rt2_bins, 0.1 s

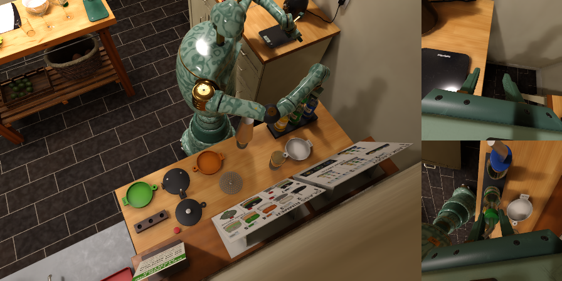R 519 10 255, -2 1 -100, 92 -38 -2, 29. L 408 505 200, 47 43 -77, 66 -75 -1, 51. Base. Camera 325 -921 1444, -14 41 -90, 95 32 0

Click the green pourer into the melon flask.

0 128 128 128 128 127 128 137 128 128 128 128 128 128 138 128 128 128
